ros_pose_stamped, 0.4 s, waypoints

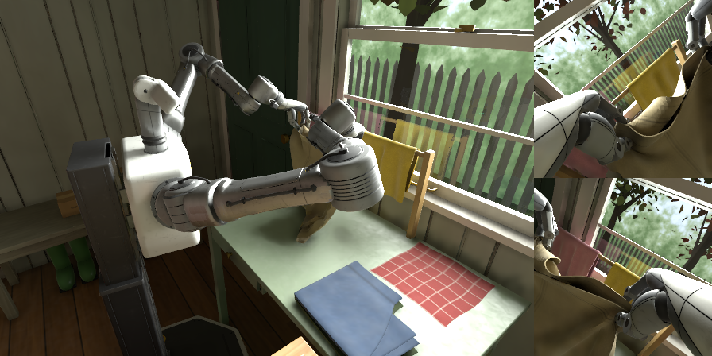R 656 -70 1166, 15 27 -95, 89 38 25, 0, tips 19 51 131, 28 62 137, 5 58 135, -11 53 131. L 614 160 1174, 25 -2 -97, -96 8 -25, 1, tips 18 -46 132, 30 -62 136, 8 -66 137, -12 -56 132. Base. Camera 13 -903 1598, 34 82 -46, 92 -40 -2
right_pose: {position: {x: 0.6563, y: -0.0700, z: 1.1656}, orientation: {x: -0.537, y: -0.829, z: -0.156, w: 0.013}}
right_gripper: {position: 0.0000}
right_thumb: {thumb_x: 0.0189, thumb_y: 0.0511, thumb_z: 0.1310}
right_index: {index_x: 0.0277, index_y: 0.0618, index_z: 0.1366}
right_middle: {middle_x: 0.0050, middle_y: 0.0581, middle_z: 0.1348}
right_ring: {ring_x: -0.0113, ring_y: 0.0531, ring_z: 0.1314}
left_pose: {position: {x: 0.6137, y: 0.1600, z: 1.1736}, orientation: {x: -0.673, y: 0.729, z: -0.094, w: 0.085}}
left_gripper: {position: 0.0014}
left_thumb: {thumb_x: 0.0180, thumb_y: -0.0463, thumb_z: 0.1322}
left_index: {index_x: 0.0303, index_y: -0.0620, index_z: 0.1357}
left_middle: {middle_x: 0.0078, middle_y: -0.0658, middle_z: 0.1366}
left_ring: {ring_x: -0.0117, ring_y: -0.0562, ring_z: 0.1320}
base: {forward: 0.0000, left: 0.0000, turn_left: 0.000}

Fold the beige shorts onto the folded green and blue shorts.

right_pose: {position: {x: 0.6561, y: -0.0729, z: 1.1725}, orientation: {x: -0.538, y: -0.829, z: -0.155, w: 0.006}}
right_thumb: {thumb_x: 0.0220, thumb_y: 0.0814, thumb_z: 0.1129}
right_index: {index_x: 0.0200, index_y: 0.0351, index_z: 0.1242}
right_middle: {middle_x: 0.0054, middle_y: 0.0467, middle_z: 0.1288}
right_ring: {ring_x: -0.0113, ring_y: 0.0530, ring_z: 0.1314}
left_pose: {position: {x: 0.6134, y: 0.1598, z: 1.1731}, orientation: {x: -0.670, y: 0.730, z: -0.099, w: 0.088}}
left_gripper: {position: 0.0000}
left_thumb: {thumb_x: 0.0219, thumb_y: -0.0797, thumb_z: 0.1132}
left_index: {index_x: 0.0210, index_y: -0.0396, index_z: 0.1249}
left_middle: {middle_x: 0.0060, middle_y: -0.0494, middle_z: 0.1289}
left_ring: {ring_x: -0.0116, ring_y: -0.0551, ring_z: 0.1316}
base: {forward: 0.0001, left: 0.0000, turn_left: 0.000}
